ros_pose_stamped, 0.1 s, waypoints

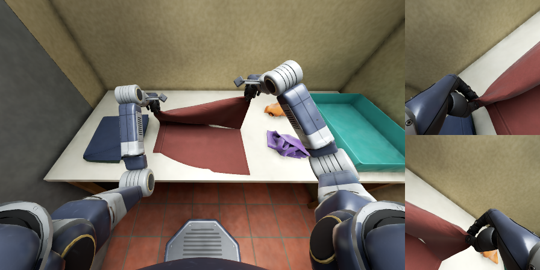R 609 -196 256, 25 -1 -97, 97 -1 25, 0, tips 17 38 125, 21 53 126, 8 51 126, -13 47 121, -28 48 109. L 642 231 145, 12 -1 -99, -99 1 -12, 1, tips 14 -37 125, 22 -52 126, 5 -54 127, -12 -47 122, -28 -49 109. Base. Head 0 52. Camera 110 0 620, 62 0 -79, 0 -100 0
right_pose: {position: {x: 0.6089, y: -0.1964, z: 0.2561}, orientation: {x: 0.705, y: 0.698, z: 0.086, w: 0.090}}
right_gripper: {position: 0.0000}
right_thumb: {thumb_x: 0.0173, thumb_y: 0.0380, thumb_z: 0.1249}
right_index: {index_x: 0.0215, index_y: 0.0527, index_z: 0.1263}
right_middle: {middle_x: 0.0085, middle_y: 0.0510, middle_z: 0.1258}
right_ring: {ring_x: -0.0125, ring_y: 0.0467, ring_z: 0.1212}
right_little: {little_x: -0.0276, little_y: 0.0484, little_z: 0.1095}
left_pose: {position: {x: 0.6421, y: 0.2308, z: 0.1449}, orientation: {x: -0.703, y: 0.708, z: -0.045, w: 0.042}}
left_gripper: {position: 0.0010}
left_thumb: {thumb_x: 0.0142, thumb_y: -0.0367, thumb_z: 0.1250}
left_index: {index_x: 0.0219, index_y: -0.0517, index_z: 0.1261}
left_middle: {middle_x: 0.0048, middle_y: -0.0536, middle_z: 0.1268}
left_ring: {ring_x: -0.0124, ring_y: -0.0471, ring_z: 0.1220}
left_little: {little_x: -0.0277, little_y: -0.0487, little_z: 0.1093}
base: {forward: 0.0000, left: 0.0000, turn_left: 0.000}
head: {pan: -0.001, tilt: 0.902}

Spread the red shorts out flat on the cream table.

right_pose: {position: {x: 0.5671, y: -0.1964, z: 0.2404}, orientation: {x: 0.705, y: 0.698, z: 0.086, w: 0.088}}
right_thumb: {thumb_x: 0.0207, thumb_y: 0.0785, thumb_z: 0.1020}
right_index: {index_x: 0.0187, index_y: 0.0281, index_z: 0.1143}
right_middle: {middle_x: 0.0049, middle_y: 0.0392, middle_z: 0.1190}
right_ring: {ring_x: -0.0125, ring_y: 0.0474, ring_z: 0.1216}
right_little: {little_x: -0.0278, little_y: 0.0493, little_z: 0.1095}
left_pose: {position: {x: 0.6218, y: 0.2312, z: 0.1376}, orientation: {x: -0.704, y: 0.709, z: -0.037, w: 0.034}}
left_gripper: {position: 0.0000}
left_thumb: {thumb_x: 0.0203, thumb_y: -0.0784, thumb_z: 0.1025}
left_index: {index_x: 0.0181, index_y: -0.0273, index_z: 0.1145}
left_middle: {middle_x: 0.0050, middle_y: -0.0397, middle_z: 0.1193}
left_ring: {ring_x: -0.0124, ring_y: -0.0472, ring_z: 0.1219}
left_little: {little_x: -0.0276, little_y: -0.0495, little_z: 0.1092}
base: {forward: 0.0001, left: 0.0003, turn_left: 0.000}
head: {pan: -0.010, tilt: 0.906}
